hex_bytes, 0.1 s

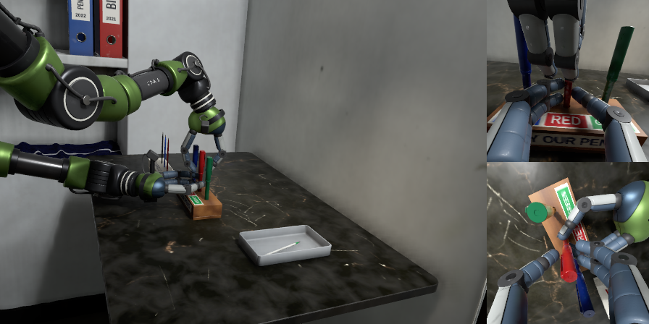R -78 302 936, -6 100 -5, -99 -7 -11, 23, tips 0 -20 146, 12 19 147, -12 20 146. L -83 342 927, 92 0 40, 40 0 -92, 9, tips 0 13 145, 12 -13 146, -12 -13 146. Base. Camera 1161, 3 29 96, 100 -9 0

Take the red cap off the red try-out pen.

800800800800800800D29800800800800800800800800800800800800800800800FA98008198018007F080780080D801800800800
